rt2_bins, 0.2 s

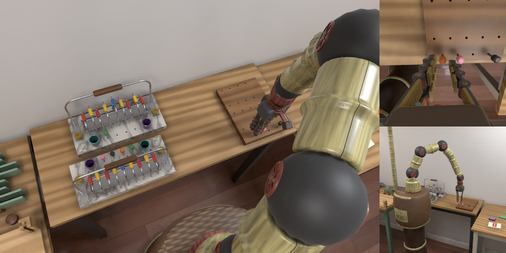R 435 -343 82, 0 0 -100, 12 -99 0, 24. Base. Camera 85 142 1005, 40 -22 -89, -30 -95 10

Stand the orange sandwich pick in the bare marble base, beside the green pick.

0 128 128 125 128 128 128 208 128 128 128
